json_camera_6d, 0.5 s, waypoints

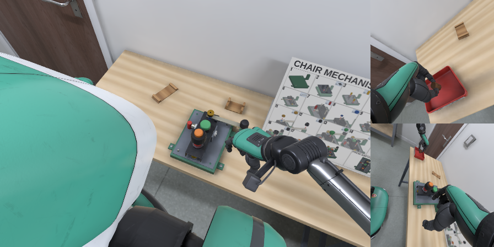R 140 94 675, 0 53 85, -57 -69 44, 42, tips 15 7 124, 15 86 126, 6 43 74, -10 40 66, -21 39 59. L -351 -83 986, 2 54 84, -41 77 -49, 8, tips 15 -30 124, 16 -60 126, 7 -46 63, -10 -43 56, -22 -42 51. Base. Camera 1664, -1 -54 -84
{"right": {"position": [0.140, 0.094, 0.675], "rotation": [-0.819, 0.488, -0.302, -0.574, -0.693, 0.437], "gripper": 0.042, "thumb": [0.015, 0.007, 0.124], "index": [0.015, 0.086, 0.126], "middle": [0.006, 0.043, 0.074], "ring": [-0.010, 0.040, 0.066], "little": [-0.021, 0.039, 0.059]}, "left": {"position": [-0.351, -0.083, 0.986], "rotation": [0.911, 0.337, -0.238, -0.412, 0.769, -0.489], "gripper": 0.008, "thumb": [0.015, -0.030, 0.124], "index": [0.016, -0.060, 0.126], "middle": [0.007, -0.046, 0.063], "ring": [-0.010, -0.043, 0.056], "little": [-0.022, -0.042, 0.051]}, "base": [0.000, 0.000, 0.000]}

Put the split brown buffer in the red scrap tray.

{"right": {"position": [0.140, 0.094, 0.675], "rotation": [-0.819, 0.488, -0.302, -0.574, -0.693, 0.437], "gripper": 0.042, "thumb": [0.015, 0.007, 0.124], "index": [0.015, 0.086, 0.125], "middle": [0.006, 0.043, 0.074], "ring": [-0.010, 0.040, 0.066], "little": [-0.021, 0.039, 0.059]}, "left": {"position": [-0.351, -0.071, 1.000], "rotation": [0.911, 0.337, -0.237, -0.411, 0.770, -0.488], "gripper": 0.000, "thumb": [0.016, -0.041, 0.121], "index": [0.018, -0.049, 0.122], "middle": [0.007, -0.045, 0.063], "ring": [-0.010, -0.043, 0.056], "little": [-0.021, -0.041, 0.051]}, "base": [0.000, 0.000, 0.000]}
